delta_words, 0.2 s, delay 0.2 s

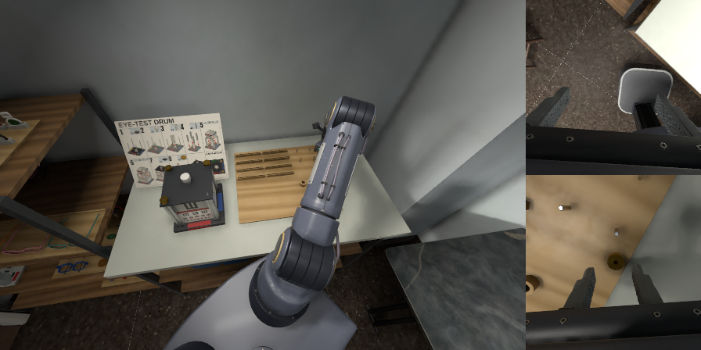R 282 700 640, 0 100 0, 79 0 61, 46. L -548 427 36, 0 100 0, 74 0 67, 110. Base. Head -42 52. Camera 1601, 0 79 61, 100 0 0

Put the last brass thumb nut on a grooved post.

R right 3 down 36 away 5 tipaway 0 close 32 L right 0 tipaway 0
